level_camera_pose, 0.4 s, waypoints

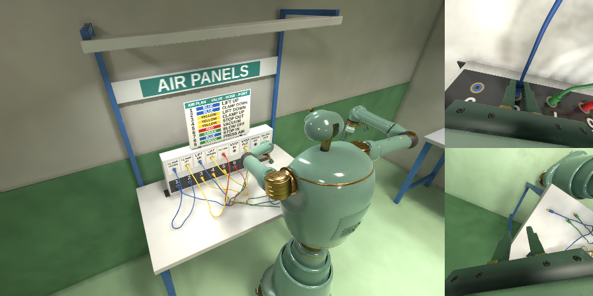R 757 802 1254, -19 98 7, -41 -1 -91, 31. L 217 1000 1307, -20 90 39, -90 -1 -44, 14. Base. Camera 1079, -2 55 83, 100 4 0
R689701563481598507459499409031 L554750577480590539410499456014 B500500500

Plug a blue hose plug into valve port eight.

L552750580480590540410500456000
